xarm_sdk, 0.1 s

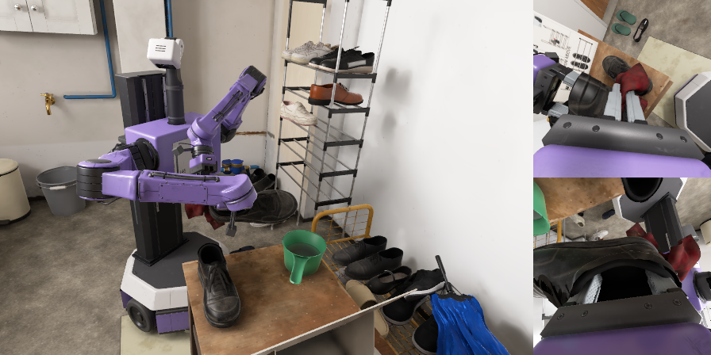R 432 -160 770, -52 57 -64, -73 -69 -1, 77. L 337 -186 781, 40 -45 -80, -81 24 -54, 10. Base. Camera 951 -834 1277, -46 77 -43, 84 54 6
right.set_servo_cartesian([431.8, -160.3, 770.4, -178.8, 50.5, -45.6])
right.set_gripper_position(693)
left.set_servo_cartesian([337.5, -186.0, 780.9, -146.2, -15.6, -116.6])
left.set_gripper_position(94)
base.move(0.0, 0.0, 0.0)

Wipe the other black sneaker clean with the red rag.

right.set_servo_cartesian([432.0, -160.6, 771.2, -178.2, 50.6, -45.4])
right.set_gripper_position(850)
left.set_servo_cartesian([337.7, -186.1, 781.5, -145.9, -15.5, -116.6])
left.set_gripper_position(56)
base.move(0.2, -0.1, 0.0)
